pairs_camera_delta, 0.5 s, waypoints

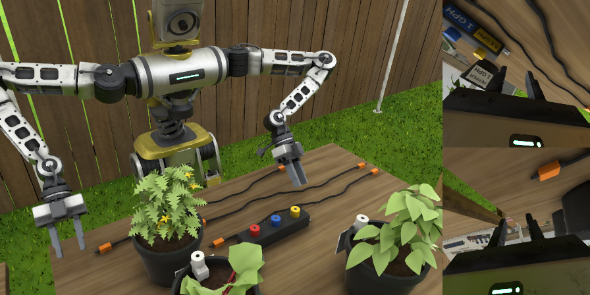R -361 244 768, 35 91 -21, 90 -27 35, 40. L 244 105 986, 35 92 -17, 62 -9 78, 40. Base. Camera 668, -1 -86 -51

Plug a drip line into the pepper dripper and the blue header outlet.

R: position x=+26 y=+10 z=+27 rotation rx=+6.7 ry=+37.4 rz=+19.9 | L: position x=-7 y=-37 z=+79 rotation rx=+13.6 ry=-37.5 rz=-18.2 | base forward=+0 left=+0 turn_left=+0.0
